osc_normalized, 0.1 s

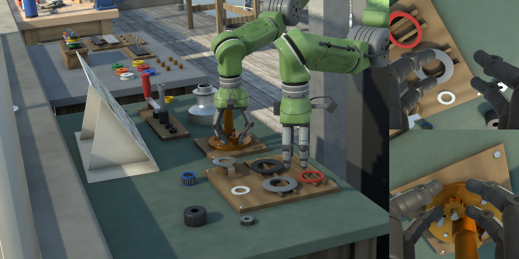R 490 -76 49, 0 0 -100, 75 -66 0, 25, tips 18 -21 146, 18 21 147, -18 21 147, -18 -21 147. L 581 252 110, 0 0 -100, 77 64 0, 42, tips 18 29 147, 18 -29 147, -18 -29 147, -18 29 147. Base. Camera 1563 1200 686, -56 -76 -34, -79 61 -7

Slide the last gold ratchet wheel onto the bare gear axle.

[0.000, 0.000, 0.000, 0.000, 0.000, 0.000, 0.59, 0.000, 0.000, 0.000, 0.000, 0.000, 0.000, 0.000, 0.000, 0.000, 0.000, 0.000, 0.000, 0.000, 0.000, 0.000, 0.000, 0.000, 0.000, 0.32, 0.000, 0.000, 0.000, 0.000, 0.000, 0.000, 0.000, 0.000, 0.000, 0.000, 0.000, 0.000, 0.000, 0.000, 0.000]
